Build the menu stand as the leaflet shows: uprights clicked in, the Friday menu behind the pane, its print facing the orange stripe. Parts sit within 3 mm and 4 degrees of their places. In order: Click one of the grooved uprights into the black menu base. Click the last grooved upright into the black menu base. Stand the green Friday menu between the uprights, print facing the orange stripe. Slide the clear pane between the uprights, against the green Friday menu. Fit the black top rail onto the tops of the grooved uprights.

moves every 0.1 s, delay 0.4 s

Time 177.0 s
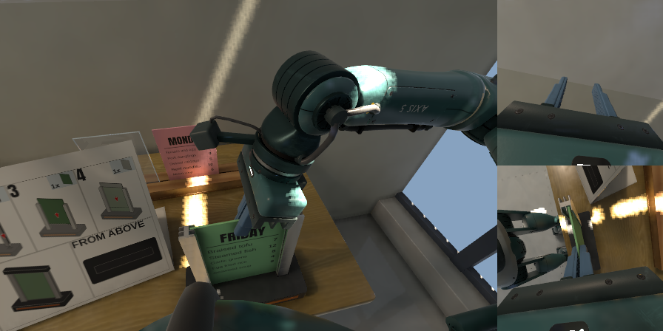C542 R495575295466594494481500598007e586537316 L370507319483466593598501518044e370532194 E489543

R535478519506502496500 L517524532489514506500
R543489525508503495500 L518524530490513507500
R547495527510503494500 L519524528490513507500
R549495528510503494500e537500471 L520524525490513507500
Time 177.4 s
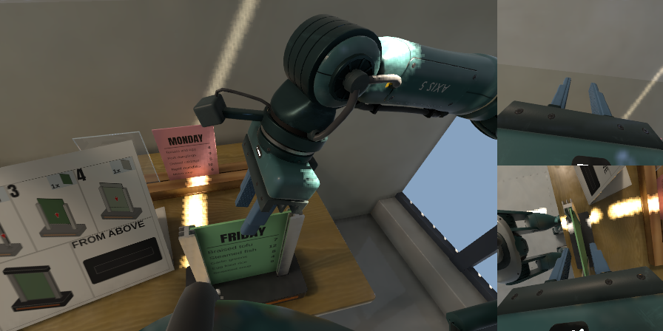C543 R498566296466594495481499598036e589533314 L375515333502477597600509500036e367536205 E489543

R549495528510503494500 L520523522490513508500
R548495529510503494500 L521523521490512508500
R548496529510503494500 L520523519489512508500
R548495529510504494500 L520523517489512508500
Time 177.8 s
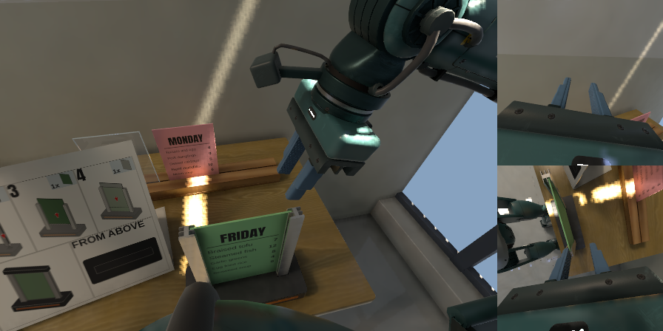C543 R516559306472596507484488598036e602531305 L383525346524493597596517478036e364541219 E489543

R548494528510504494500 L520521514490512509500
R548494528510503494500 L519520512490512509500
R548494528510503494500 L517520510490511510500
R548494528510503495500 L517519508490511510500
